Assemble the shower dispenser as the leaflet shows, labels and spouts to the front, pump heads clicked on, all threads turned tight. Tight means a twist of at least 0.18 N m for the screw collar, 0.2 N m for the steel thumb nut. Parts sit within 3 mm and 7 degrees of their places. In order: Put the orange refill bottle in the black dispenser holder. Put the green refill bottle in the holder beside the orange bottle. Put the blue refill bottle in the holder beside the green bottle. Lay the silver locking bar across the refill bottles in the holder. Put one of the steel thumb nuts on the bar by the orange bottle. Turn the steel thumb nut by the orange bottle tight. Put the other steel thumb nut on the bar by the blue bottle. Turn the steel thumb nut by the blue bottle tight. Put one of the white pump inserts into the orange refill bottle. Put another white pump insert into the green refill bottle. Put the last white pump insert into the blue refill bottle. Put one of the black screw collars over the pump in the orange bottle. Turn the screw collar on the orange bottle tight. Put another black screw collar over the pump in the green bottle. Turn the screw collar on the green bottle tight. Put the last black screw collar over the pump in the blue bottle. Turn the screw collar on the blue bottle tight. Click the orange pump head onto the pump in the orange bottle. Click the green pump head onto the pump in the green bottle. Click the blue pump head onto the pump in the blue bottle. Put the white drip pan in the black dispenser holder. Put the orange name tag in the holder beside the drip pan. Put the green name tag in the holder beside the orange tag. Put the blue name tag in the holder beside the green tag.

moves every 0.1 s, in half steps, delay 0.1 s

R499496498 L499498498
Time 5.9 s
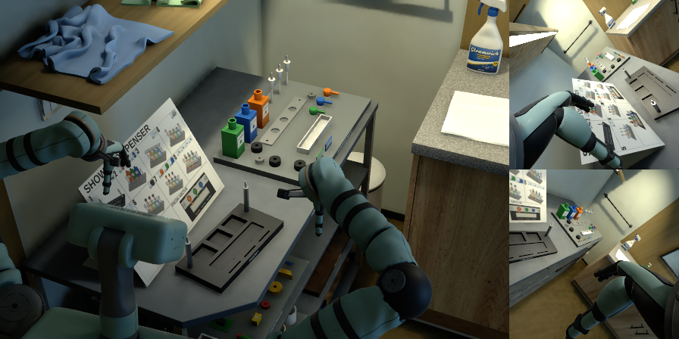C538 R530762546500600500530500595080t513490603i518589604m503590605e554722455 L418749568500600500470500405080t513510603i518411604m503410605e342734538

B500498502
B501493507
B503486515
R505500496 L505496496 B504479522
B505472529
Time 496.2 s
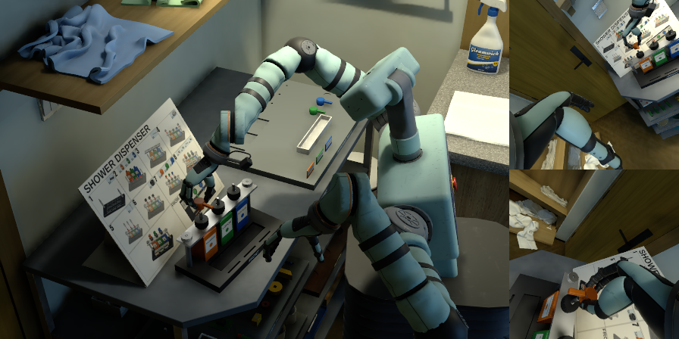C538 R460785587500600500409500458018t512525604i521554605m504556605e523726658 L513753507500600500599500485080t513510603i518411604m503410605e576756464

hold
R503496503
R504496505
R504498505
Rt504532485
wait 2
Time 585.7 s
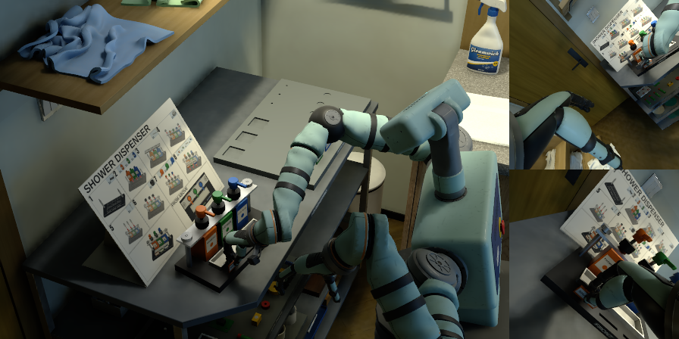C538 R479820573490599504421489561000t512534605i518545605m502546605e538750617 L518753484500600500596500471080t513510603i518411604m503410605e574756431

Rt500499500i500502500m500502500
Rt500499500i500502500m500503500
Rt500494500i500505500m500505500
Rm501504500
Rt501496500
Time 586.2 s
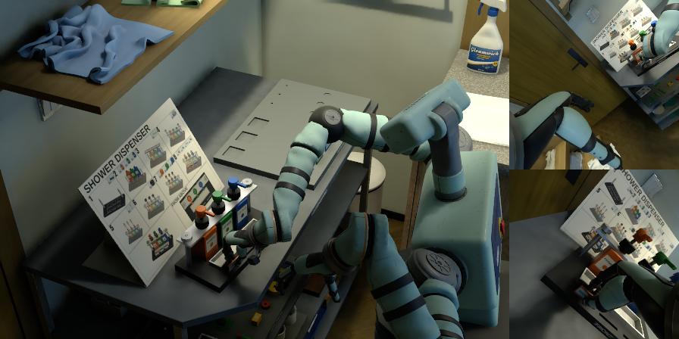C538 R479821573490599504421489561009t512529605i518550605m502551605e538750617 L518753484500600500596500471080t513510603i518411604m503410605e574756431

hold
hold
Rm501500501
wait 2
R501478501
R504462504t500498500i500502500m500501500
R513462512t500497500i500503500m500503500
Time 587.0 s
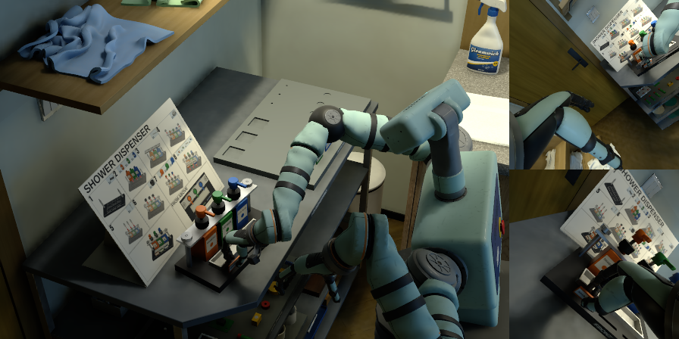C538 R479818573490599504421489561012t513527605i518551605m504552606e538748617 L518753484500600500596500471080t513510603i518411604m503410605e574756431

R522472523500498500500i500503500
R536480543
R551488562501496499500
R562492577501496499500
R567492584501496499500
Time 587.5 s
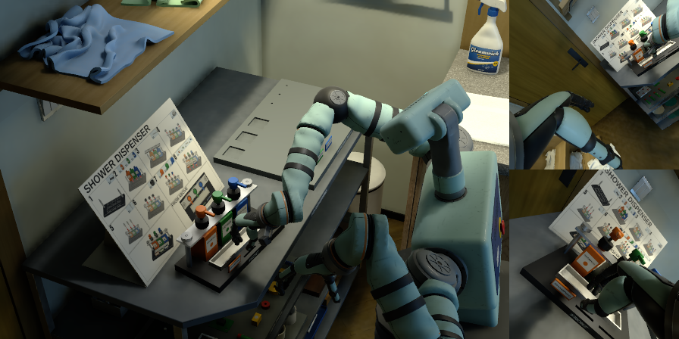C538 R487813582489599504420489559018t513524605i518554605m503555606e542741628 L518753484500600500596500471080t513510603i518411604m503410605e574756431

R567494587501494499500
R564496587501494499500
R563496589503496497500
R561496590503496497500
R559496593501496499500
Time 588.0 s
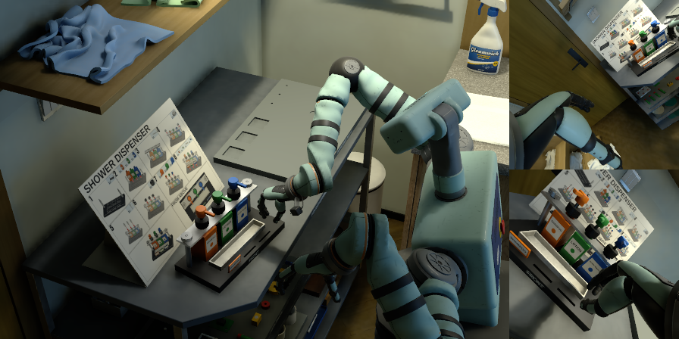C538 R505811608489599504417488554018t513524605i518555605m503555606e557735657 L518753484500600500596500471080t513510603i518411604m503410605e574756431

R557496595501496499500
R556494593501496499500
R555496595501496499500
R552496595503494500500e613520569
R550494596503494500500
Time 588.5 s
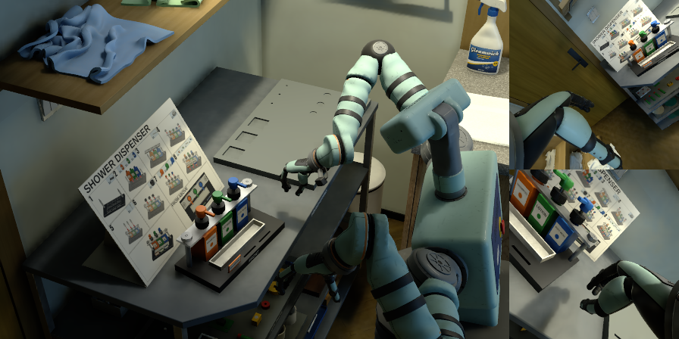C538 R520811634489599504414488550018t513524605i518555605m503555606e584740680 L518753484500600500596500471080t513510603i518411604m503410605e574756431

R548494597501496499500
R548496597501496499500
R543496598501496499500
R541494598503496500500
R539494594503496500500
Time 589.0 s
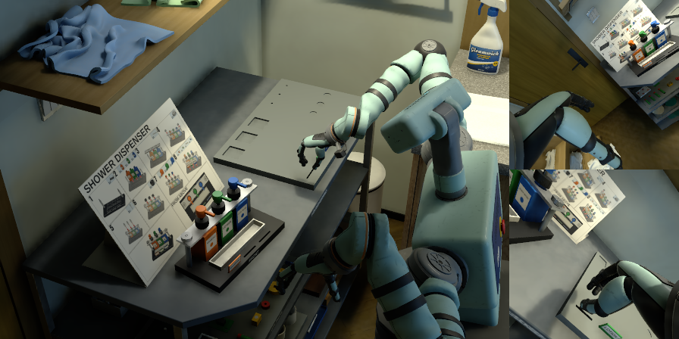C538 R532810661489599505412488545018t512524605i518555605m503555606e620749688 L519752484500600500596500471080t513510603i518411604m503410605e574756431

R536496589501496499500
R528498571
R518500549
R508510526
R505520510
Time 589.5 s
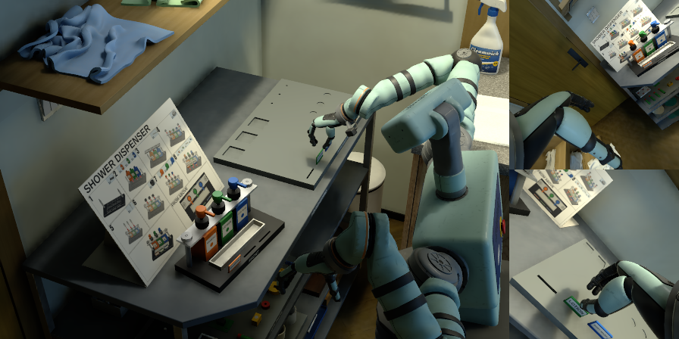C538 R539810680489599505411488543018t512524605i518555605m503555606e635752686 L519752484500600500596500471080t513510603i518411604m503410605e574756431

R503514500
R501504499
hold
hold
hold
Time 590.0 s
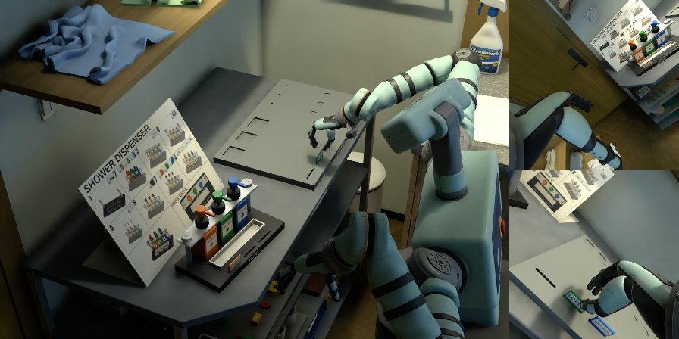C538 R539813681490599505411488543018t512524605i518555605m503555606e634752686 L519752484500600500596500471080t513510603i518411604m503410605e574756431

hold
R501496499
R500496497
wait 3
R501510499500500503500
R501524499t500504500i500497500m500496500
